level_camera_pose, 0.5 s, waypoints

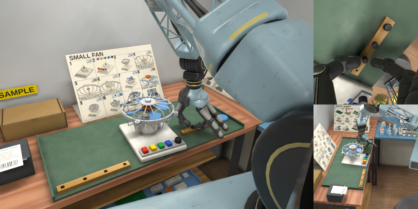R 152 534 830, 6 100 -3, 85 -7 -52, 18, tips 0 -22 158, 30 125 157, 0 19 160, -30 124 157. Camera 566, 1 46 89, 100 -1 0
R538634458506600497585493448018t500500500i500500500m500500500r500500500

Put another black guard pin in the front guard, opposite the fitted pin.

R538634458506600497585494448010t500503500m500495500
